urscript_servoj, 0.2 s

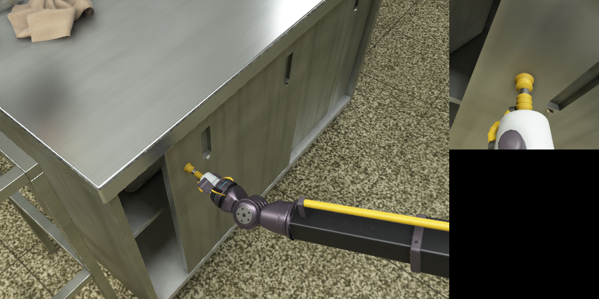R joints 29 72 211 211 42 24 -85, 931 -557 689, 71 -71 0, -49 -49 72, 0. Torso joints 473. Camera 888 55 1511, -5 -62 -78, -100 9 -1
servoj([0.5133, 1.2501, 0.211, 0.211, 0.7289, 0.4195, -1.4852])
rq_move(255)
set_torso([0.473])

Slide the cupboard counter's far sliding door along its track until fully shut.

servoj([0.4536, 1.2563, 0.217, 0.217, 0.8356, 0.4519, -1.5853])
